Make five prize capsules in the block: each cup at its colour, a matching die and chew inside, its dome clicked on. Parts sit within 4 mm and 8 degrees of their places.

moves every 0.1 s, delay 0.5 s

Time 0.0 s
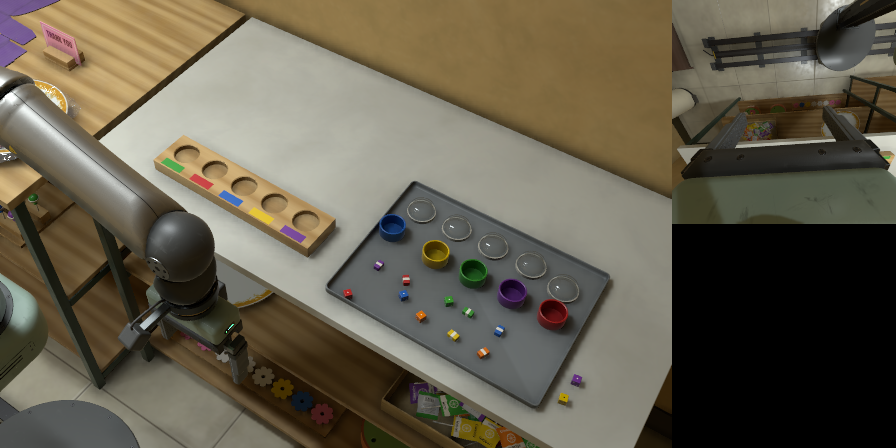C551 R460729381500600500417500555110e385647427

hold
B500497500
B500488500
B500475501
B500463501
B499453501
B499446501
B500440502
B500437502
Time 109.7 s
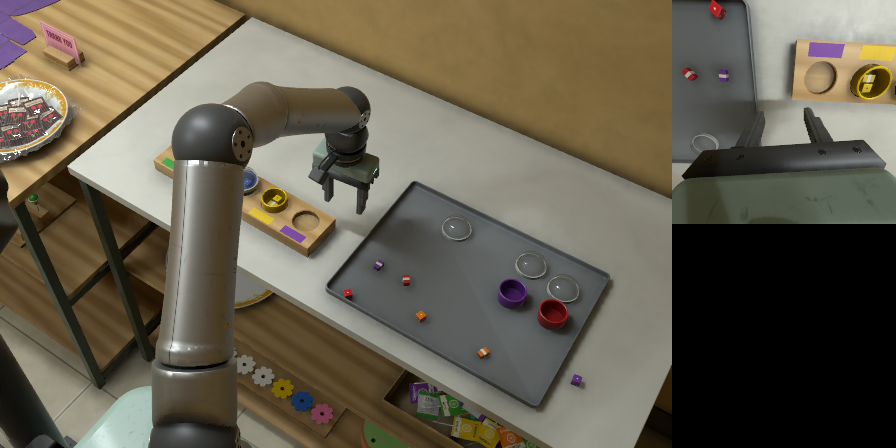C551 R510777489500600500411500545057e464674424

R551501486500494500500
R550502486500494500500
R550502486500494499500
R551503486500494499500
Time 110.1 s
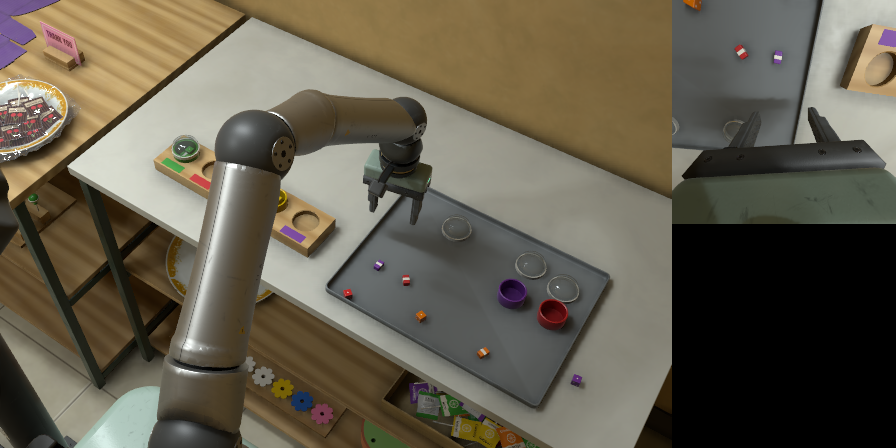C551 R535777482500600500406500535068e481677424

R551503486500494500500
R551504486501494500500e533523495
R550505486501494500500
R545506488500494500500
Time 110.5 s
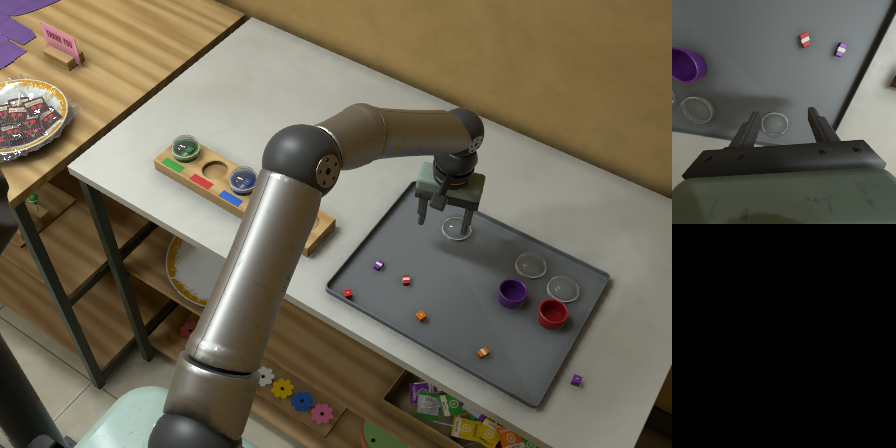C551 R555778477500600499404500528068e492680423

R539506489500494500500
R528507492500495499500
R518507495500497499500
R508504499
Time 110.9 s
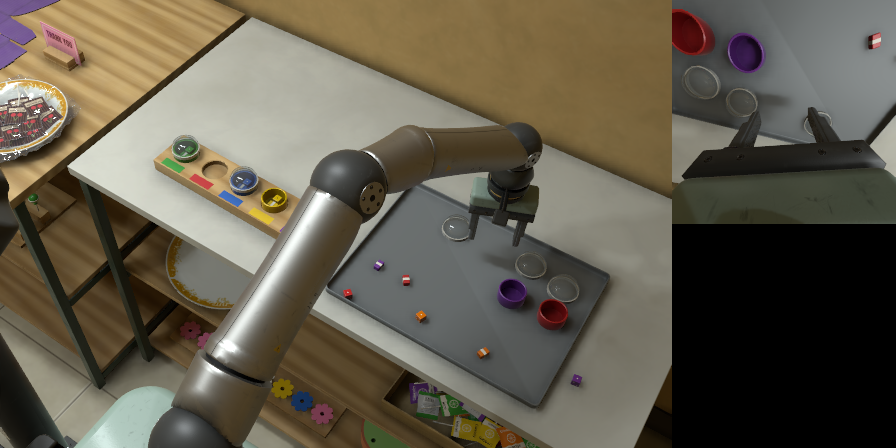C551 R578779470500600500402500518068e507689421

R503501500501499500500
R500500500
hold
R500502500
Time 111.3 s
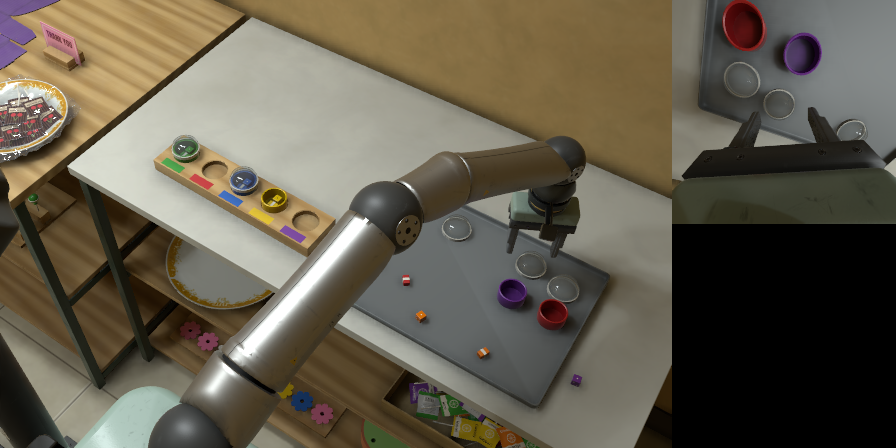C551 R593782466500600499400500510068e521702417

R500509500
R499517500
R499520500
R500519500
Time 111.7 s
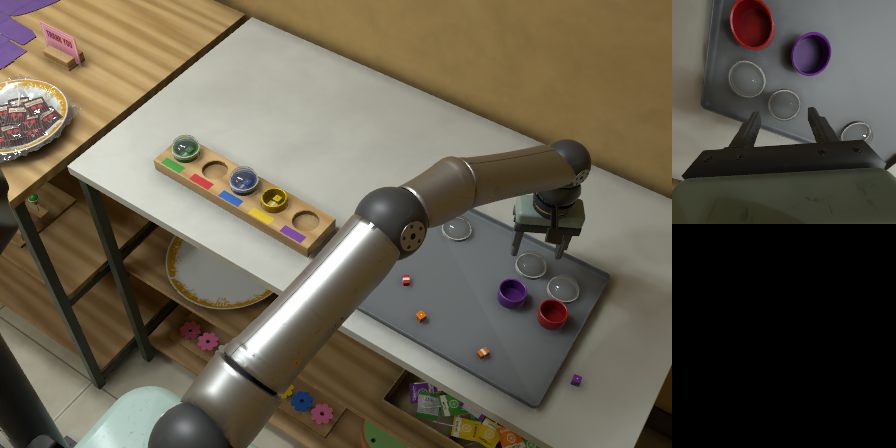C551 R594783466500600500400500509068e521703417

R501513500
R500508500
hold
R500501500
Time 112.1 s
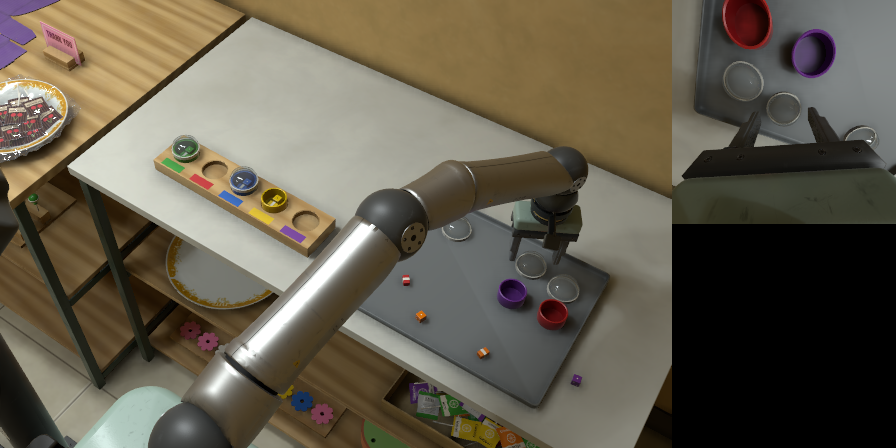C551 R594788466500600500400500509068e521704417

hold
R500500500500500500479
hold
hold
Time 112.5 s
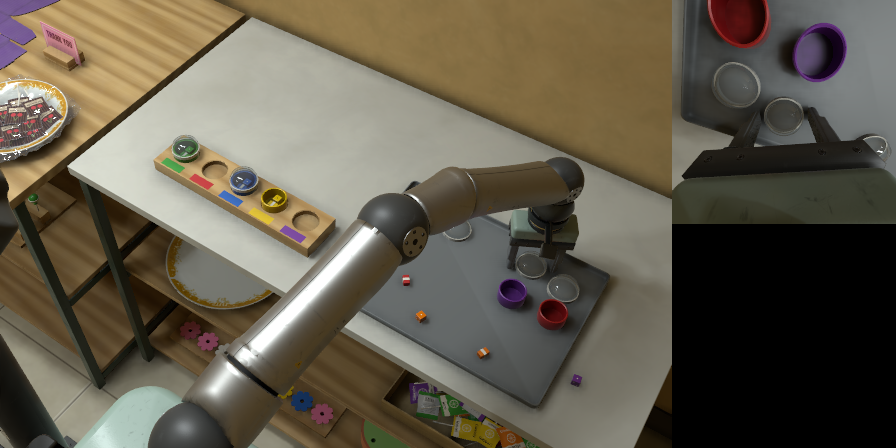C551 R594793466500600500400500509068e522707418

hold
hold
R500500500500500500493
R500500500500500500504
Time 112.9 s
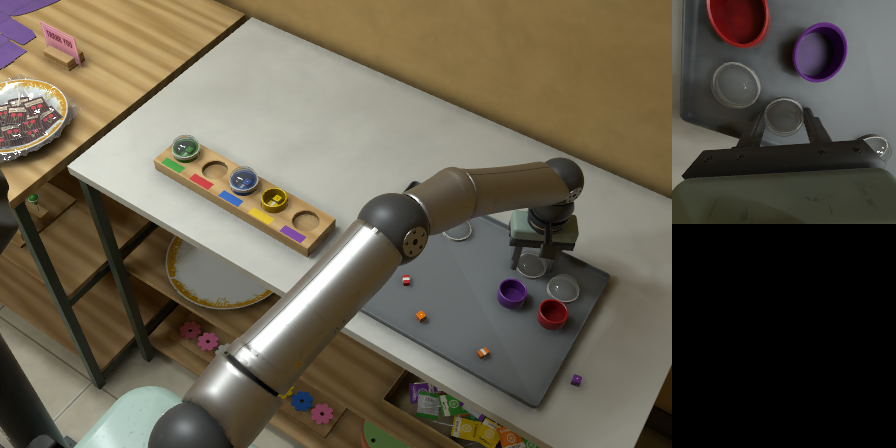C551 R594793466500600500400500509052e522707418

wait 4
R500494500
R498487500
R488482503
R475481507
R461482512
R453486513e464468510
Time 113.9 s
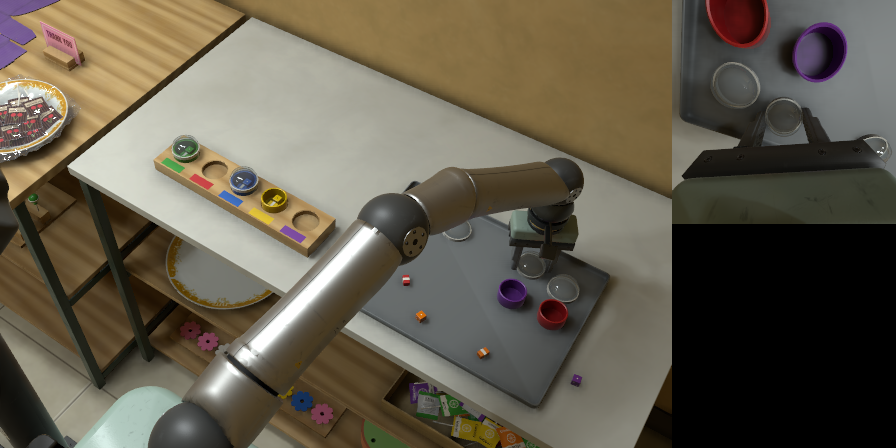C551 R594792466500600500400500509051e522707418

R450489514499500500500
R449491514
R449493514
R449494514
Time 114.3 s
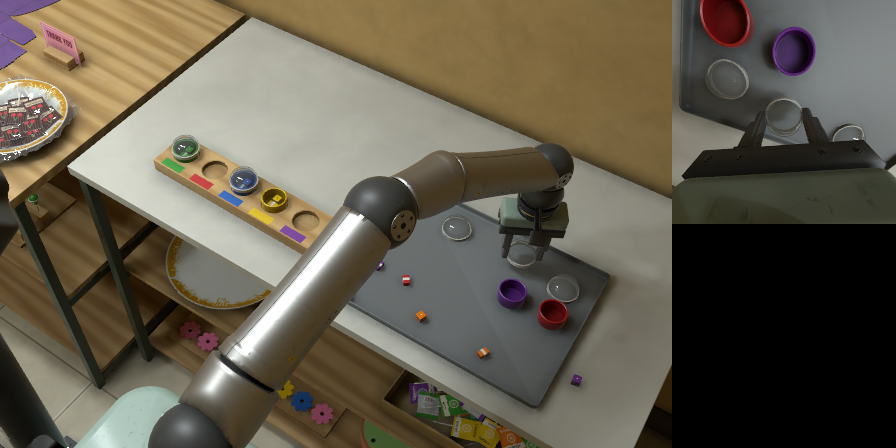C551 R584784469500600500400500509051e514696419

R449495514
R449496514
R449496515
R449496515
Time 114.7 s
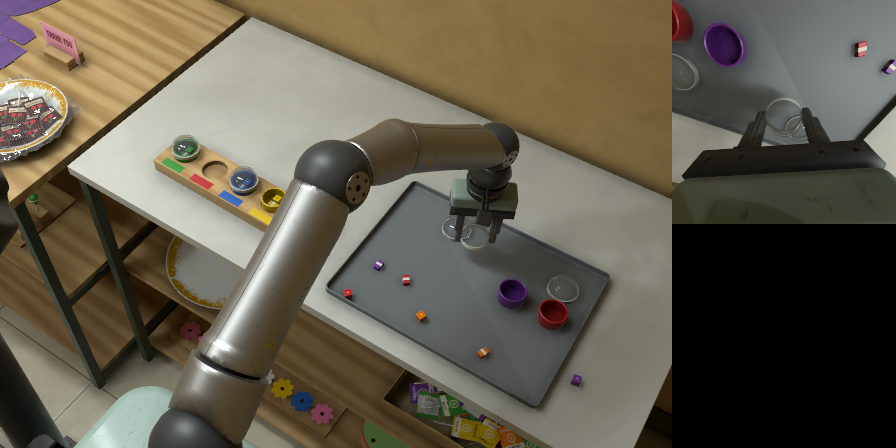C551 R561780475500600500400500509051e498684422

R448497514e468491502
R448498514
R449499515
R450499515
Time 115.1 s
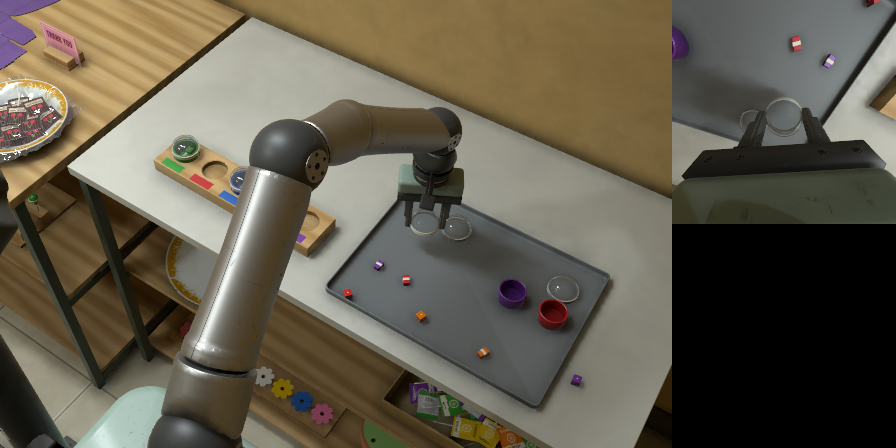C551 R539778481500600500400500509051e485677423

R449499514
R448500514
R448501514
R450502514e473503503
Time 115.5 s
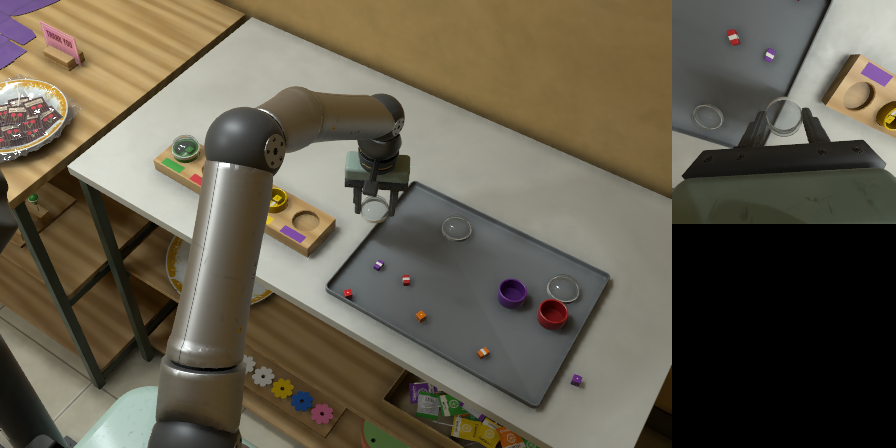C551 R519777487500600500400500509051e474674423

R454503513
R460505512
R471506508
R482506505
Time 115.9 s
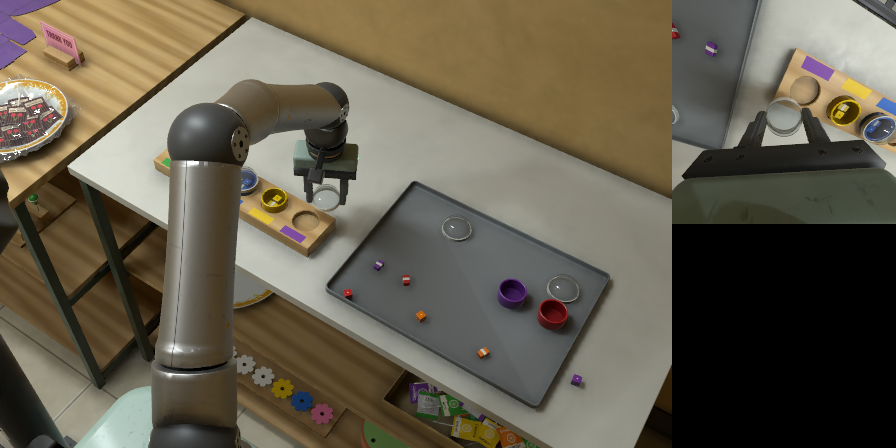C551 R493777494500600500400500509051e460672423

R492503503
R498501501
R500500500500500500504
hold
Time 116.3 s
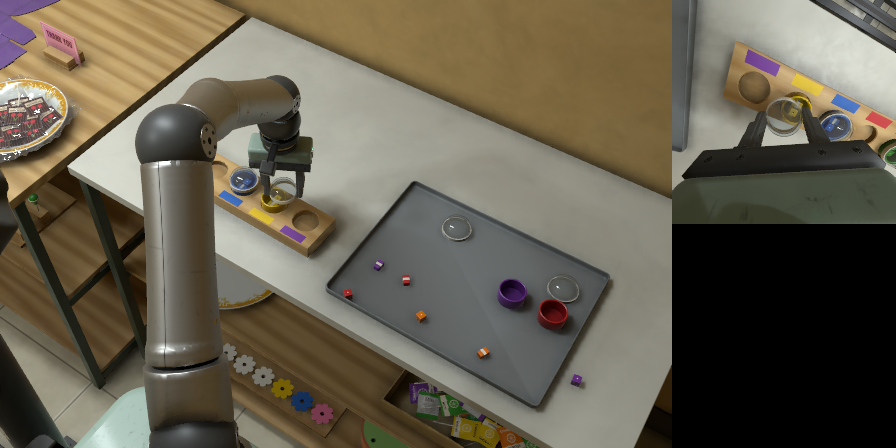C551 R477779498500600499400500509051e453674425

R500500500500500500504
hold
hold
R500505500
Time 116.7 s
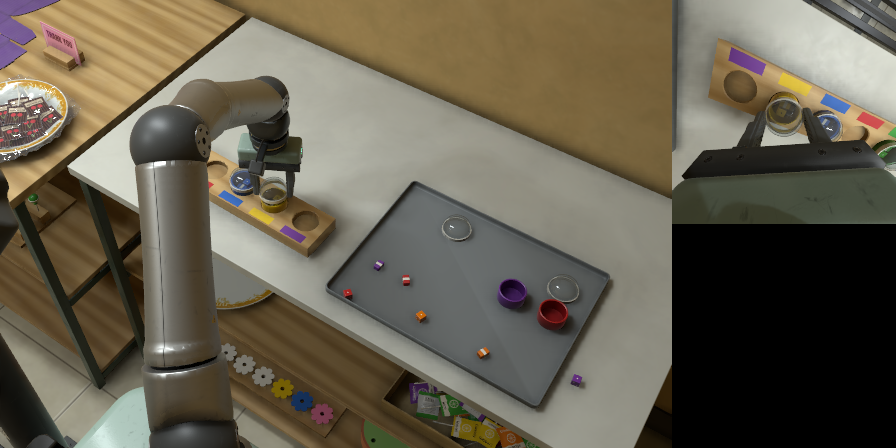C551 R474780499500600500400500509053e451675425

R500510500
R500510500500500500504
R500508500
R500507500
R500507500
R500508500
R500510500
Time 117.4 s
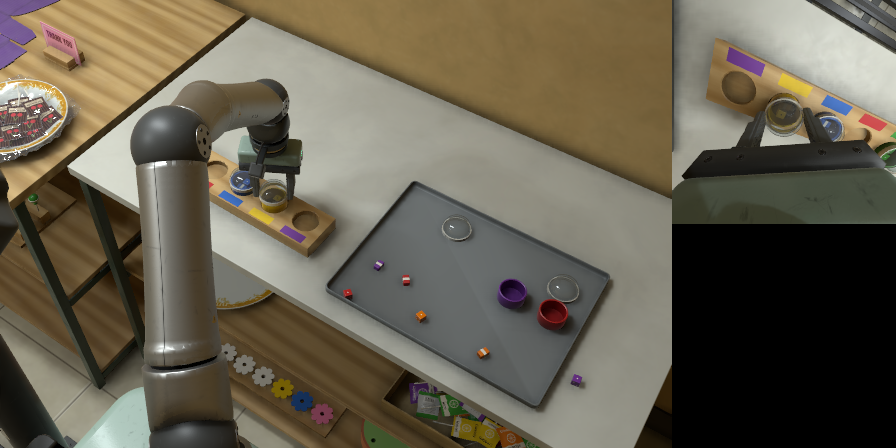C551 R474783499500600499400500509054e451677426

hold
hold
R500502500
R500496500
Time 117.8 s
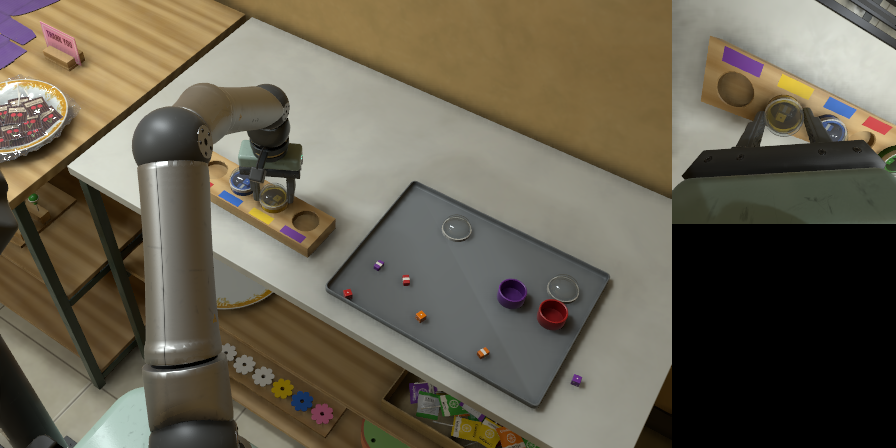C551 R474784499500600500400500509054e451677427

R500495500
hold
hold
hold
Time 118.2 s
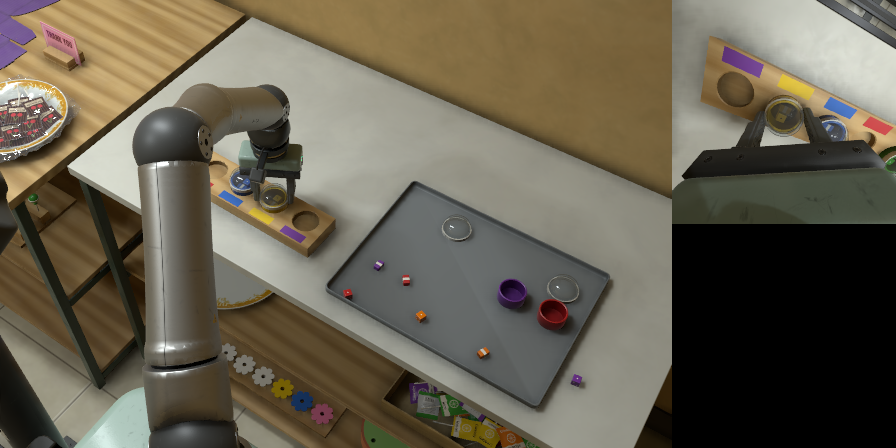C551 R474785499500600500400500509054e451677427

R500502500
R500505500500500500510
R500504500
hold
hold
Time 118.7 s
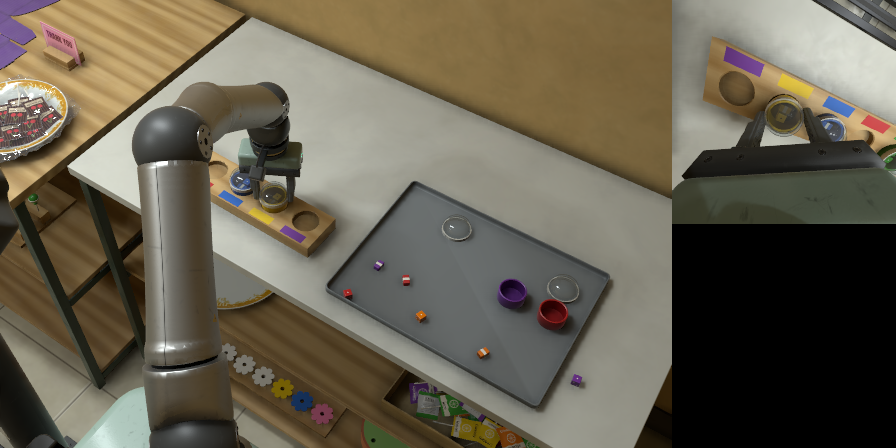C551 R474783499500600500400500509054e451677426

hold
hold
R500493500
R500484500
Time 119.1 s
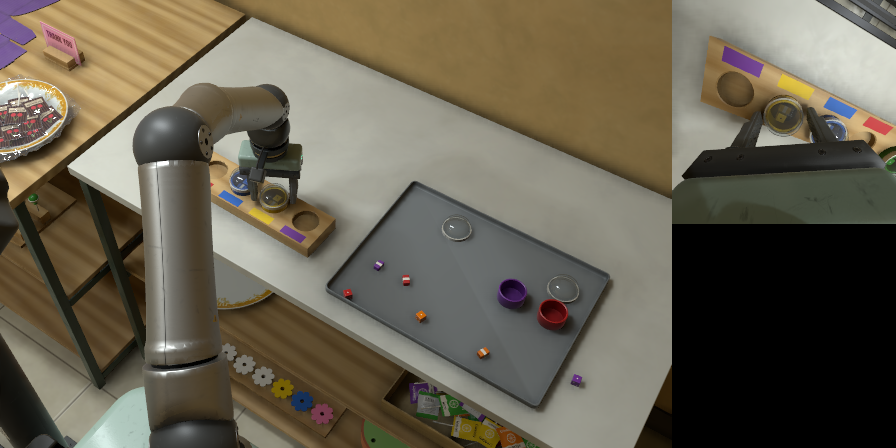C551 R474785499500600500400500509064e451677427

R501473499
R503465498500501500500
R509459496e501483485
R516456493500502500500e503482484
R525459489
R533465485500502500497
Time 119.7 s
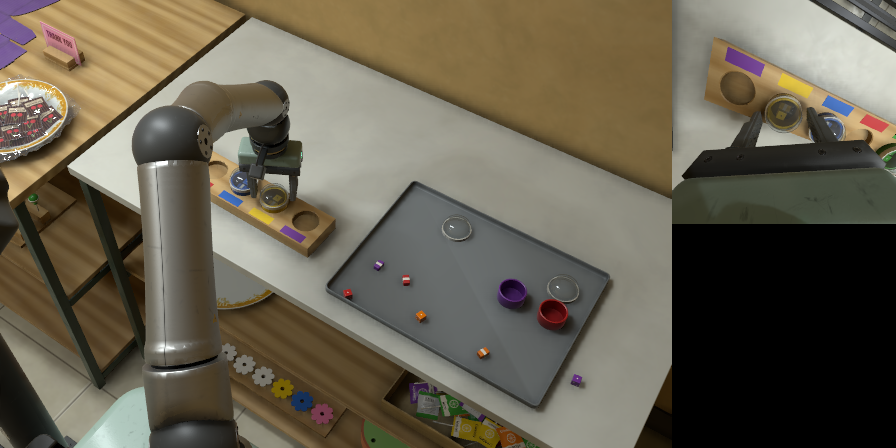C551 R474781499500600500400500509064e451676426

R539475482
R542483480500502500500
R545491478
R546496478499501500500
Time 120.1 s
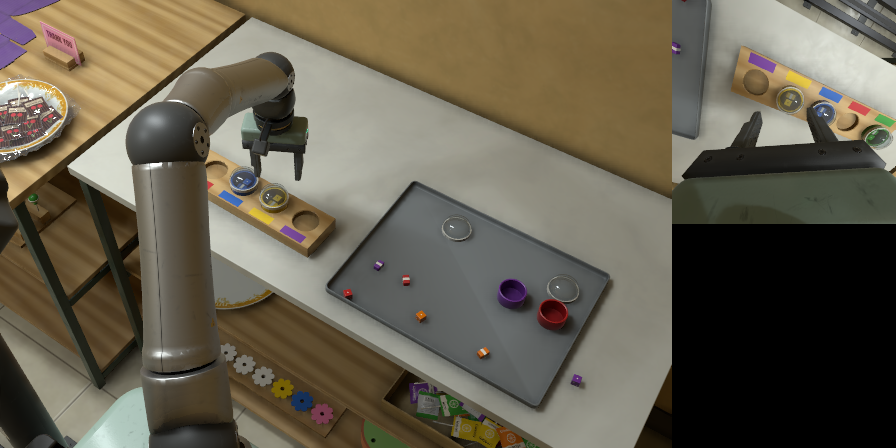C551 R477764498500600500401500511064e452668419

R546501478499502500500
R546505478500502500500e516500499
R545508479500502500500
R544510479500502500500
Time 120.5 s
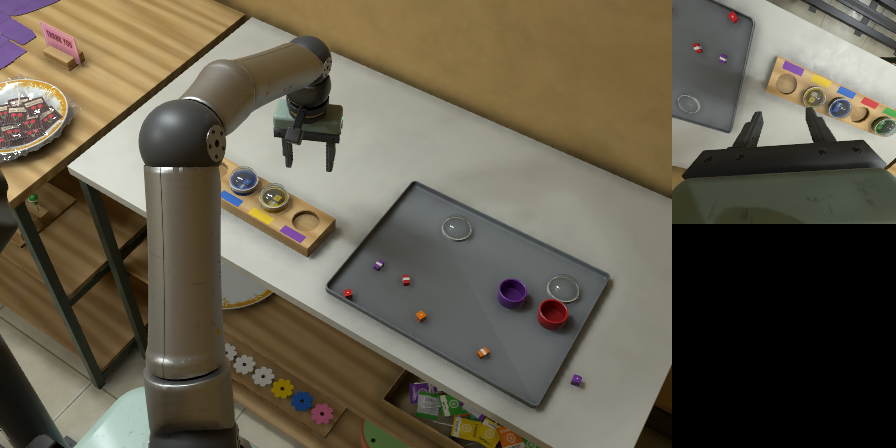C551 R494752490500600500401500514061e459662413

R545512479
R545513479500502500500
R544515480
R543516479500502499500
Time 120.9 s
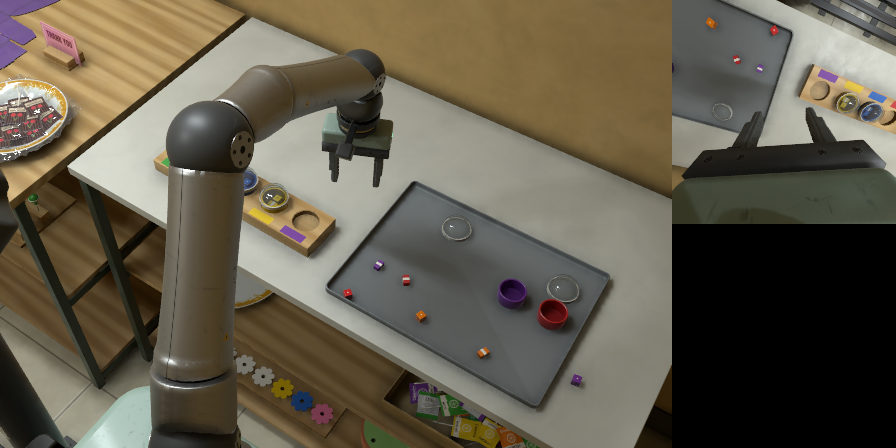C551 R514752480500600500401500516061e467660411

R543517479
R543519480500502500500
R543520480500502500500e526517505
R542521480e526518505
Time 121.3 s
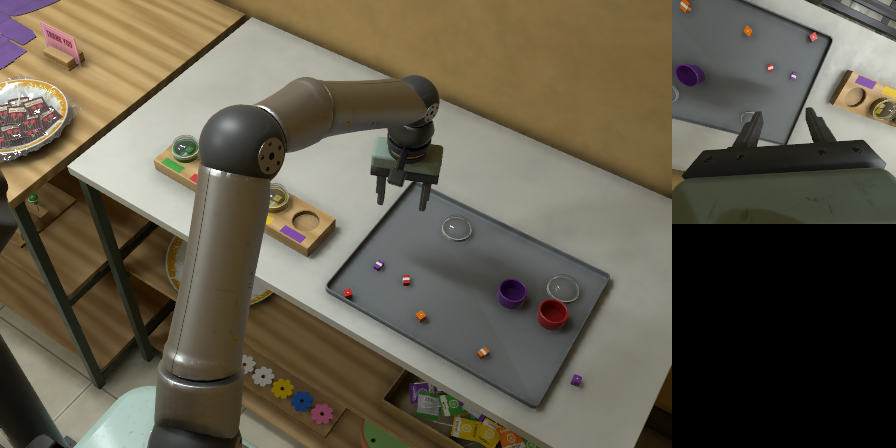C551 R534757471499600500402499519061e477662411

R541522481500502500500
R541523481
R536523483500502499500
R530521485501502499500
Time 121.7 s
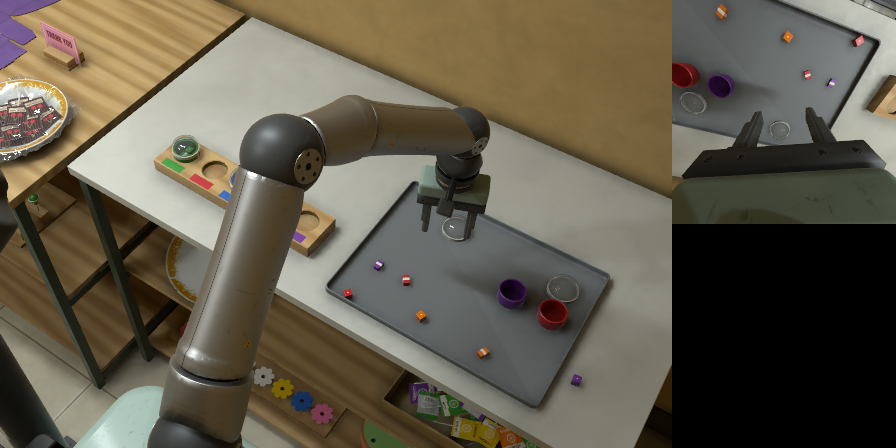C551 R553765462500600500402500522061e488667412

R521517490
R514513494500501500500
R506507497
hold
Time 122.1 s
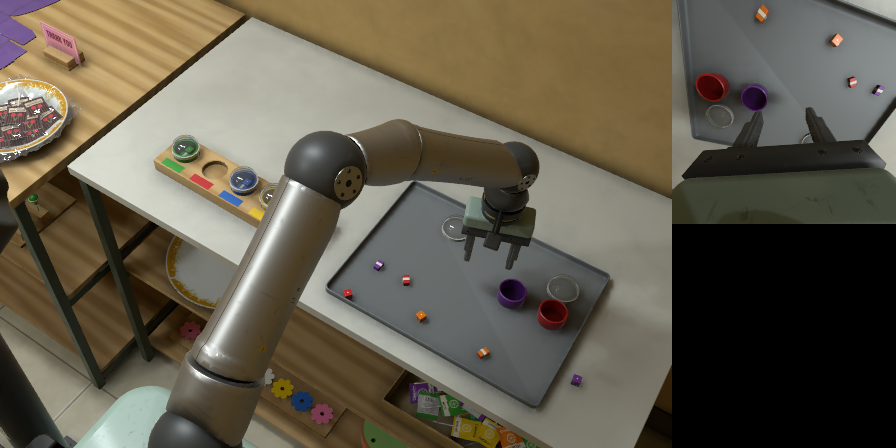C551 R572775453499600499403499524061e501676414

hold
hold
R500506501
R499512501
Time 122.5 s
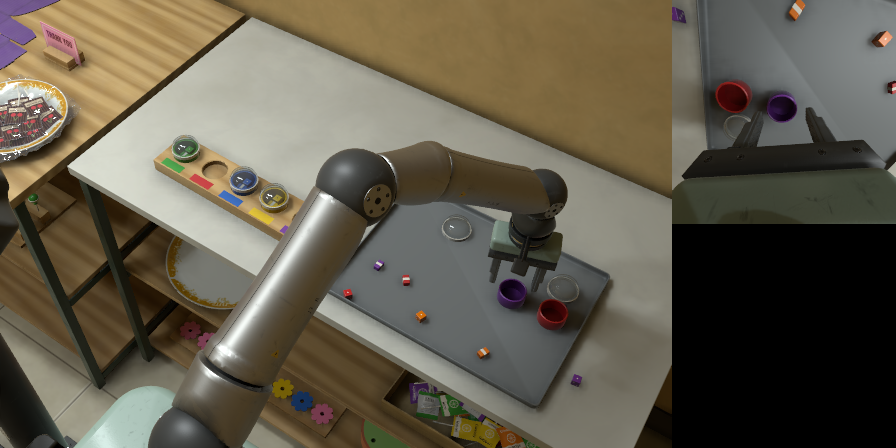C551 R582782449500600500403500526061e509682414

R499514500
R500512500
R500509500
R500506500
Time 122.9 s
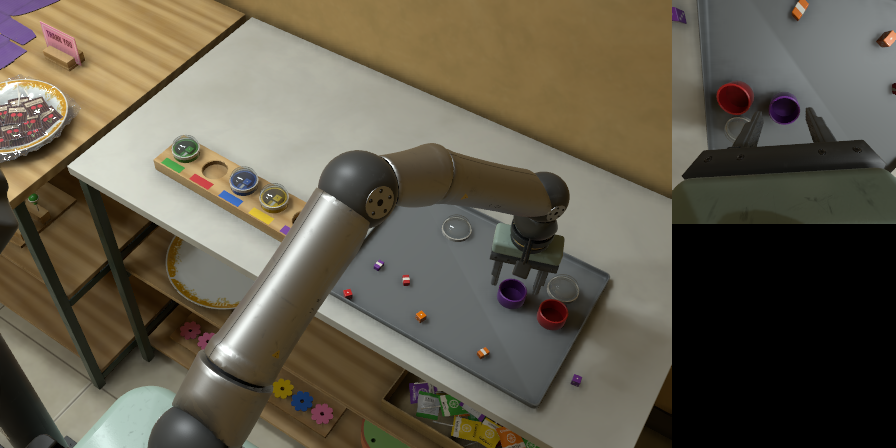C551 R582783448500600500403500526061e510683414

hold
hold
R500500500500500499479
hold
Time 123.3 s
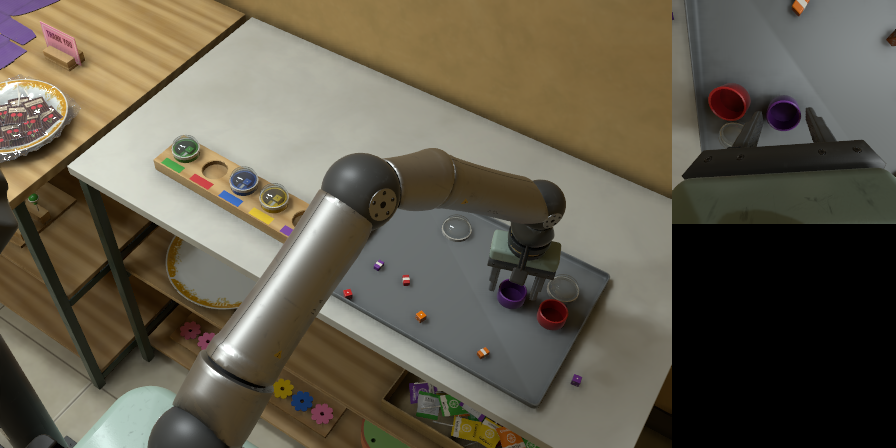C551 R582789448500600500403500526061e511686415

R500499500500500500500
hold
R500500500
hold
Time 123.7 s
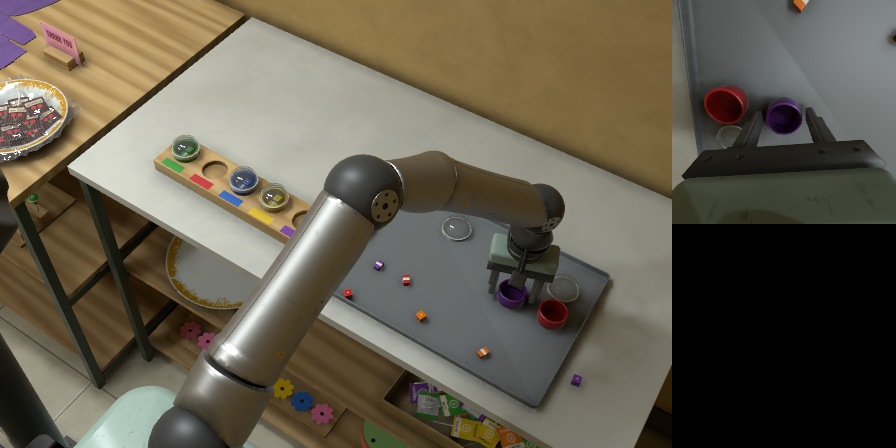C551 R582790448500600500403500526061e511686415

R500500500500500500490
hold
hold
hold
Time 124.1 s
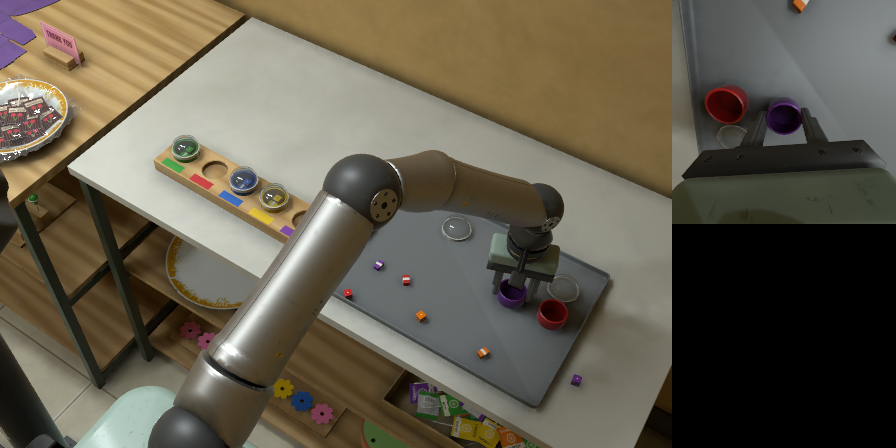C551 R582790448500600500403500526048e511686415

hold
R500494500500500500504
R498489501
R486486506
R473487512e478486505
R461488517
R455491519
R453492520
R452494521
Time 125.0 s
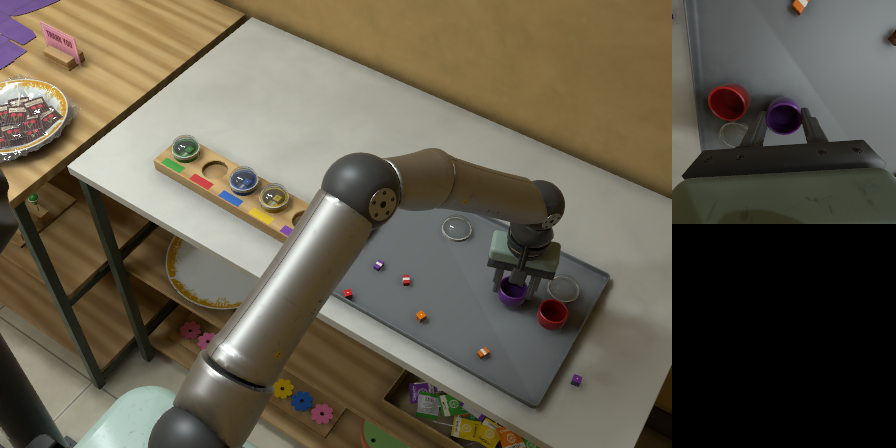C551 R581786449500600500404500526048e509683414

R452495521
R451495521e469490504
R452496520e469492504
R452496521e471493503
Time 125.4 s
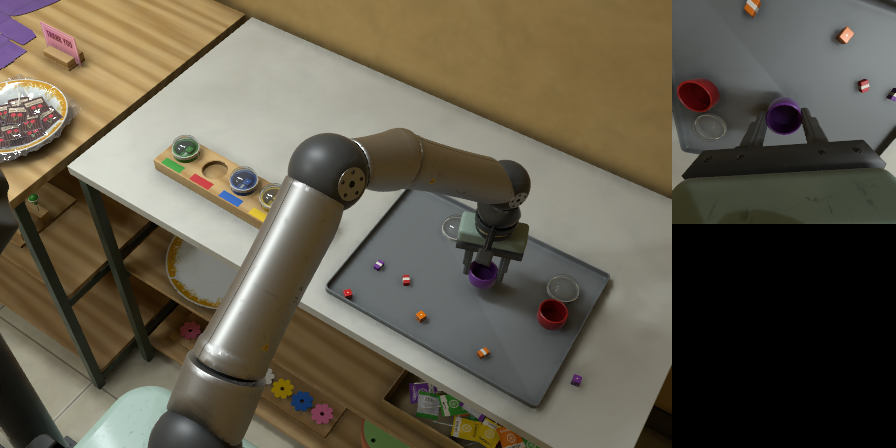C551 R564782456501600500403501526048e495675417

R452497521e472494502
R452498521e473496502
R452498521e474497502
R452498520e474498502
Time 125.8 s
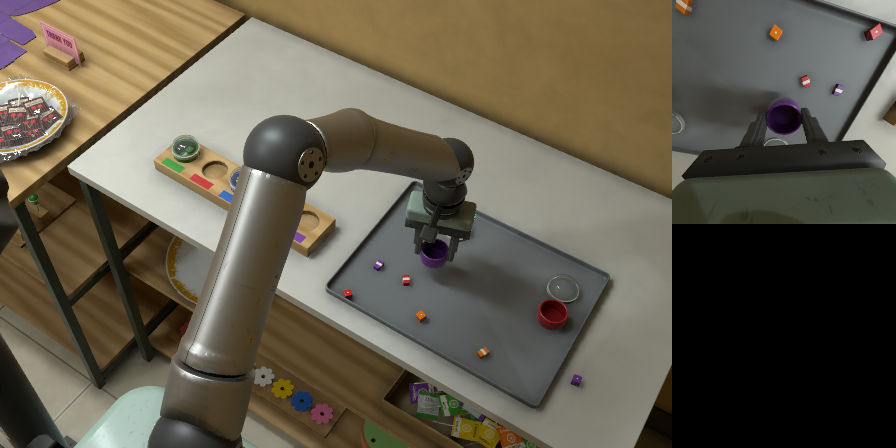C551 R545780464500600500404500526048e485671418

R451500520
R452501520
R457502519
R462504517
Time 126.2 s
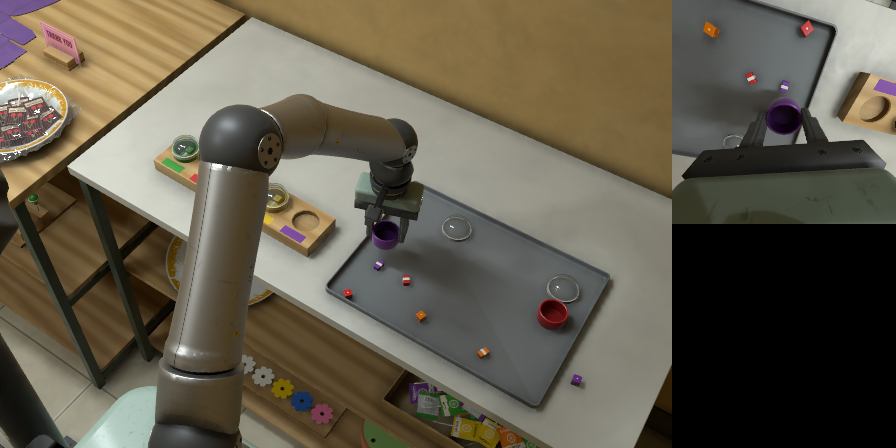C551 R521778475501600500403501526048e470668419

R472505512
R483506507
R493504503
hold
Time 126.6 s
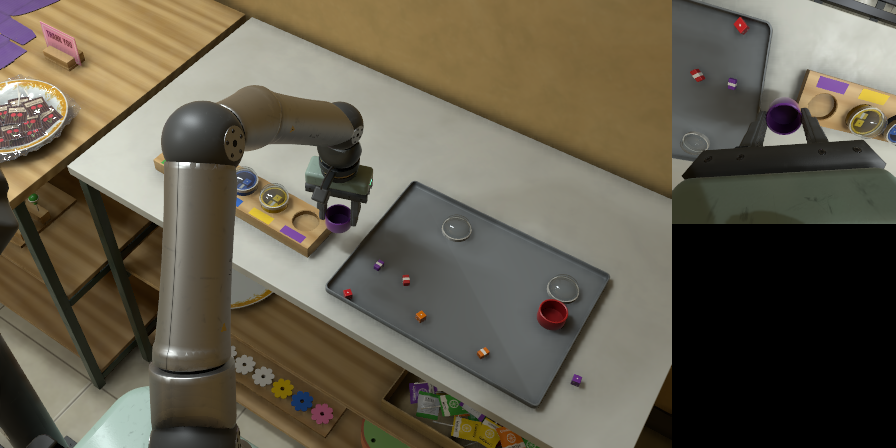C551 R502778482500600500404501526048e461668420

R500500500
hold
R500501500
R500505500
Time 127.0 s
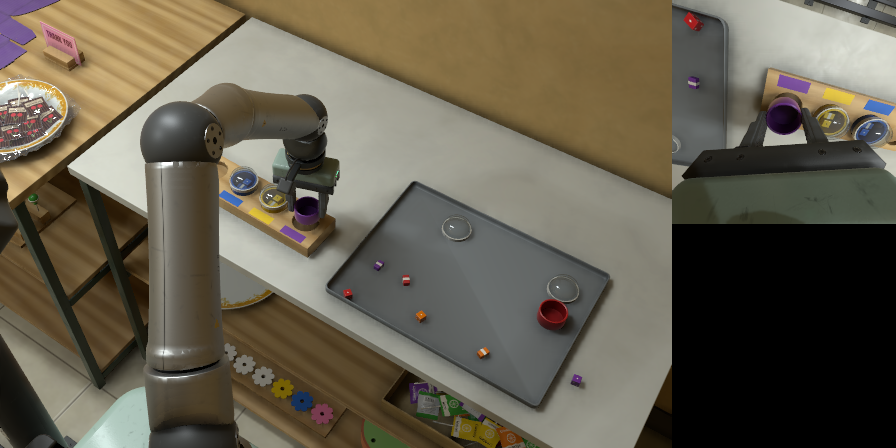C551 R490780488500600500403500526048e455670421

R501510501
R501513501
R500512500
R499509500
R500505500500500500510
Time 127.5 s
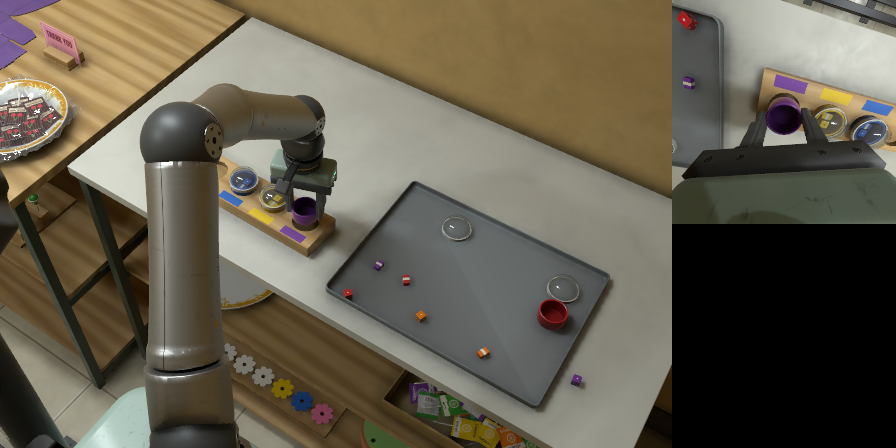C551 R489781488500600500403500526048e455670422

hold
hold
R500500500
hold
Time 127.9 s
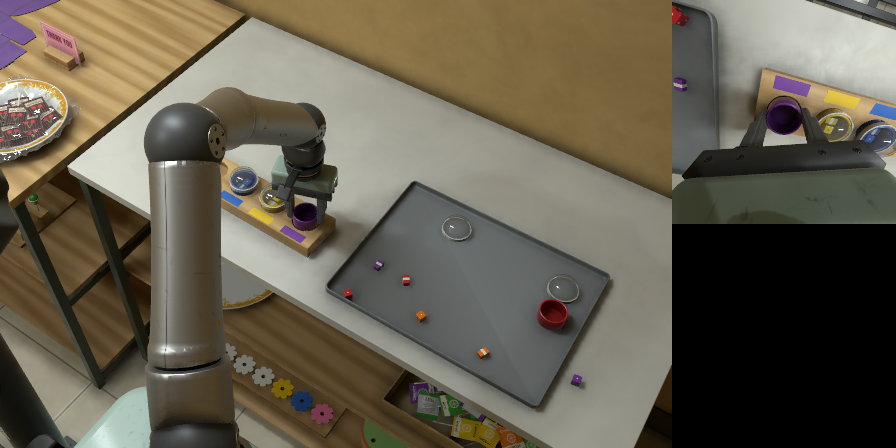C551 R489785488500600500403500526048e456673424

hold
R500493500
R501486499500501500500
R509479494500503500500e499489491
R519477487500506500465e502487488
R531482479500509500500
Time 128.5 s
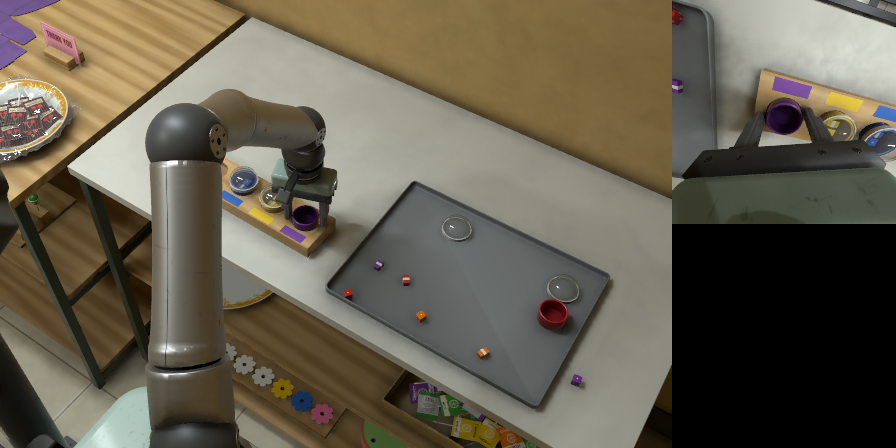C551 R489787488500600500403500526058e456673424

R541490473500512500500
R545499470500513500500
R544504470500512500500
R540509474500512500500
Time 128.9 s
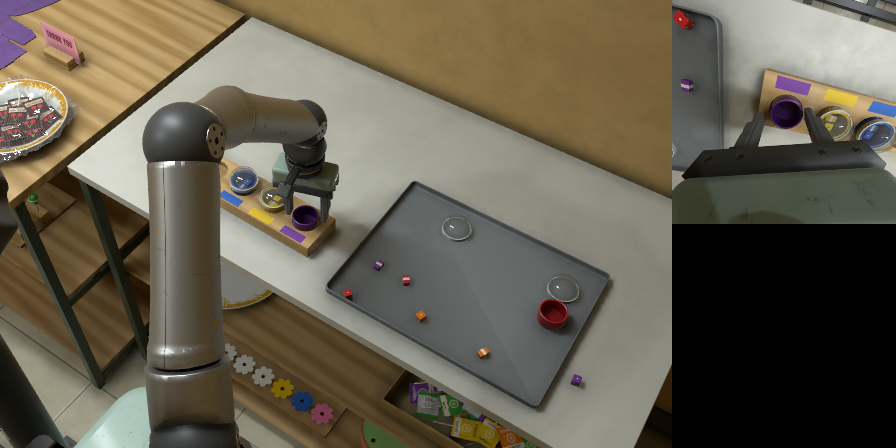C551 R491781487500600500404500528058e456671422

R535512478500512500500
R524513484499510500500e510507506
R513512491500508500500
R505507496
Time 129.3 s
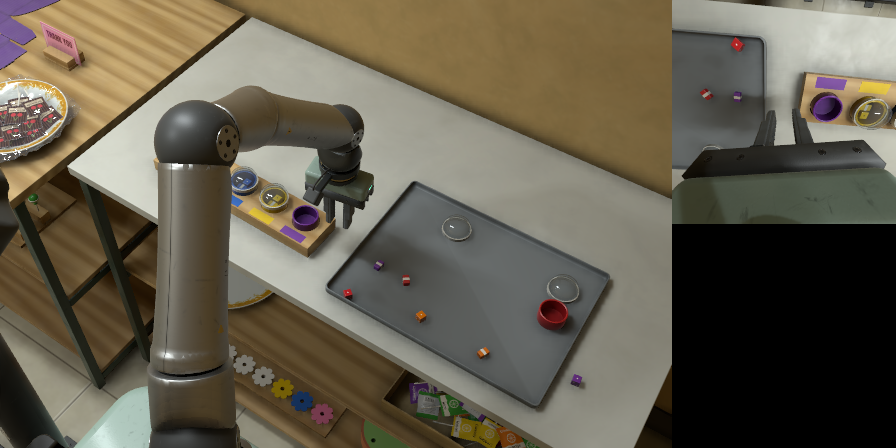C551 R509777475500600500411500546023e464666417

R502502498500501500500
hold
hold
R500508501
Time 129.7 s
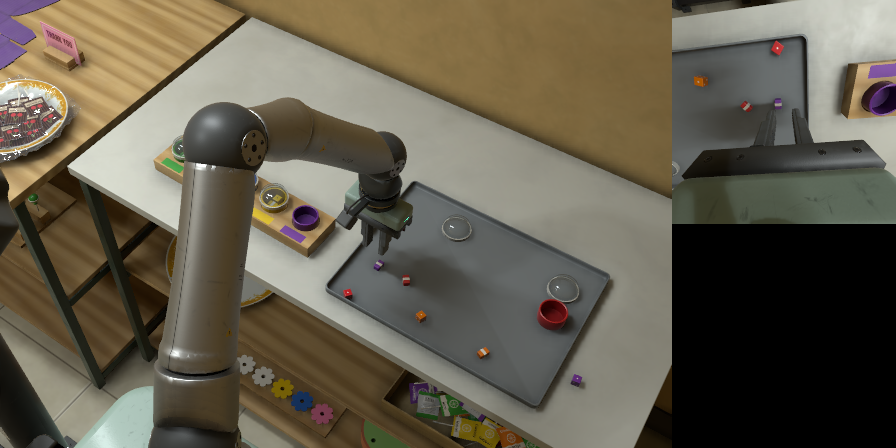C551 R523782466500600500420500560023e470668418

R500517501
R500520500
R500518499
R499513500
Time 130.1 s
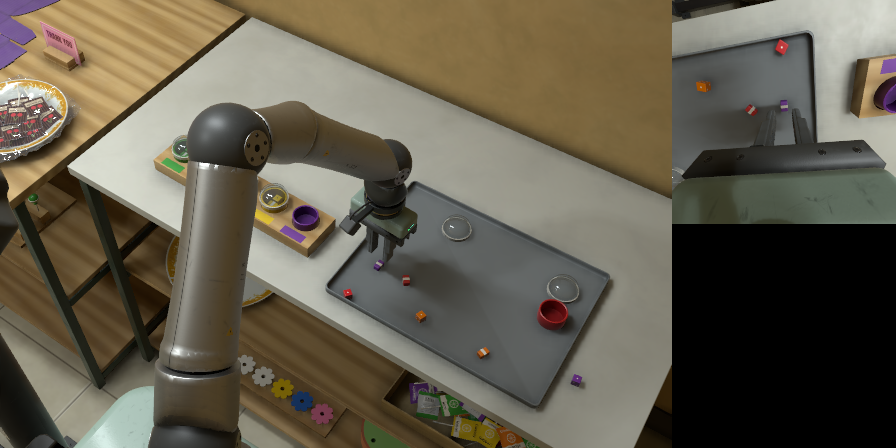C551 R523783465500600500421500562023e470668418

R500507500
R500503500
hold
hold
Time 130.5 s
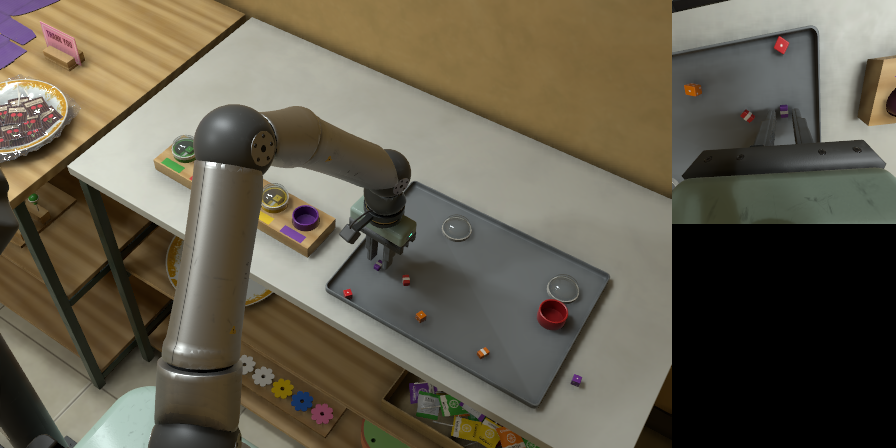C551 R523791465500600500421500562023e472672422

R500500500500500500484
hold
hold
hold
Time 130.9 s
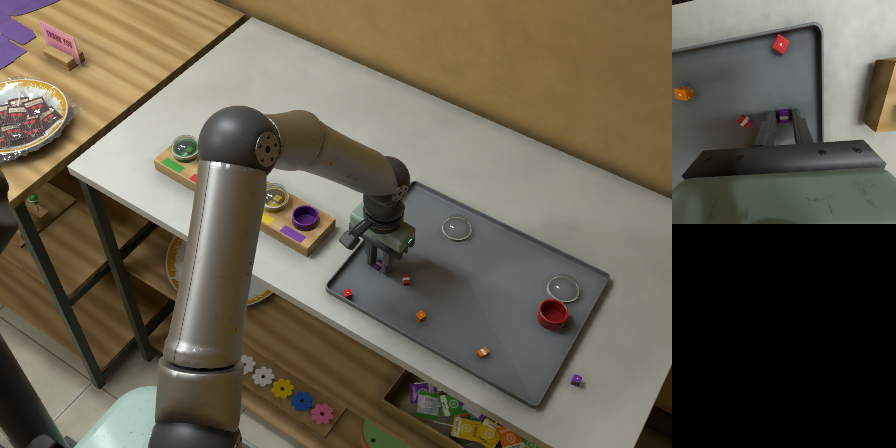C551 R523793466500600500421500561023e473673422

hold
hold
R500494500500500500504
R499488500500499500500
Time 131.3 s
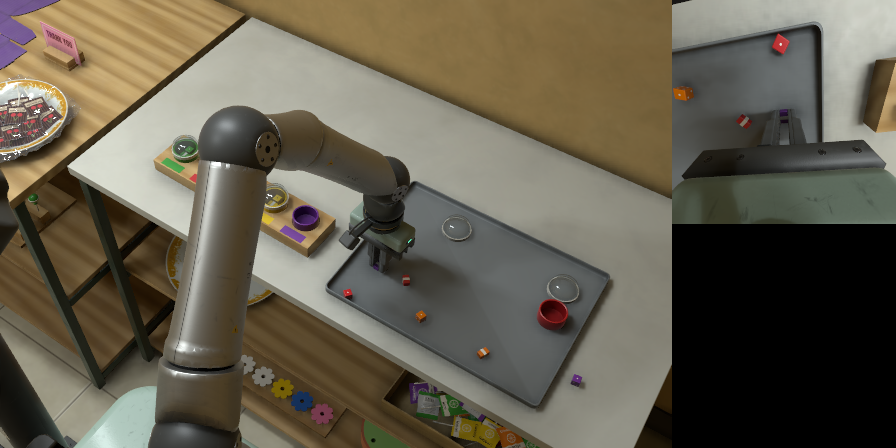C551 R523793466500600500421500561011e473673422

R497487501500495500500
R495489504500491500500
R492490506500487500500
R489491507500484500500
R487492509500483500500
R487493509500483500500
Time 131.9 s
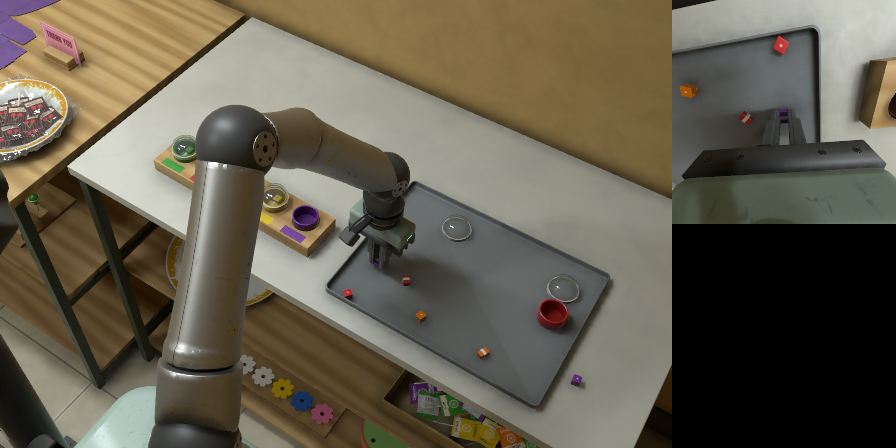C551 R523789466500600500420500560011e472671421

R487494509500483500500e493498499
R487495509500483500500e493498499
R486495509500483500500
R487495509500483500500
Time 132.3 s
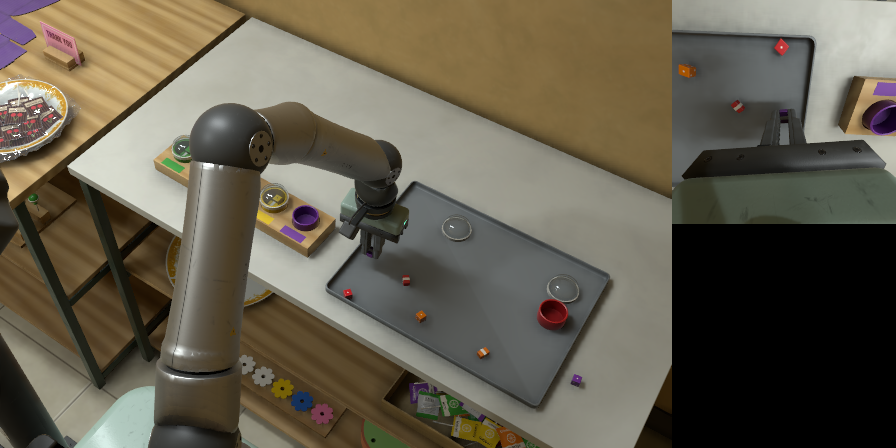C551 R519785468500600500409500542011e471668419

R486495509500483500500
R486496509500483500500
R486496509500483500500
R487496509500483500500
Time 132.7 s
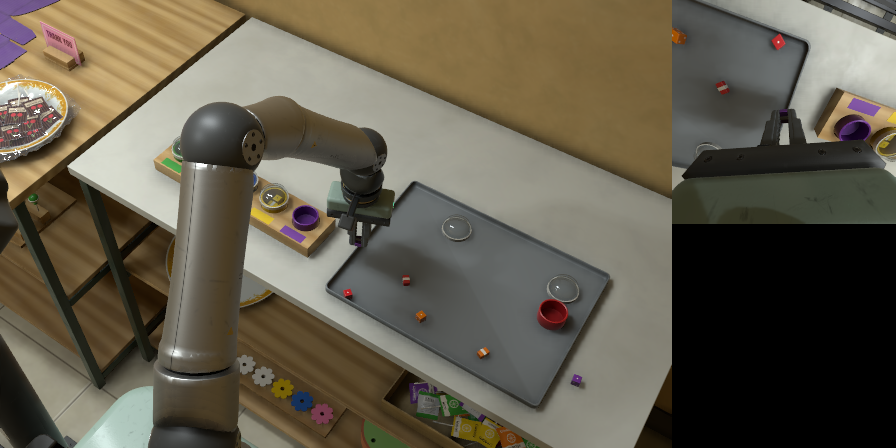C551 R512782473500600500401500514011e468667418

R486497509500483500500
R486497509500483500500
R486497510500483500500
R486498509500483500500
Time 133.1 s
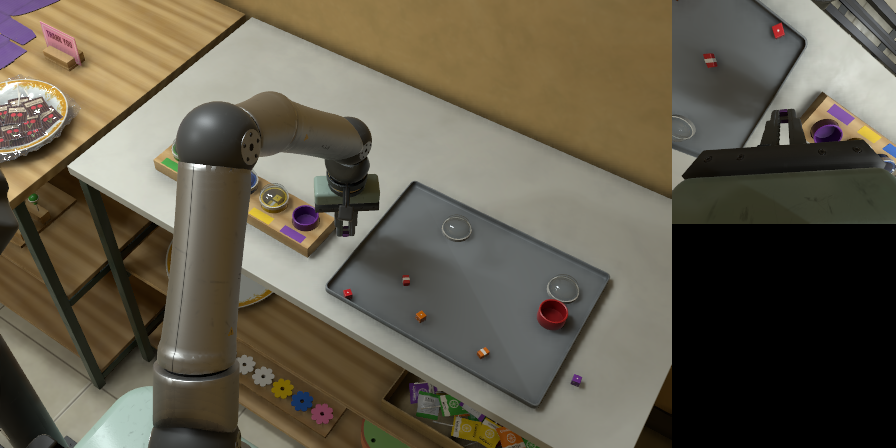C551 R507781476500600500400500491011e468666417

R486499509500483500500
R486498510500483500500
R486499510500483500500
R486501509500483500500
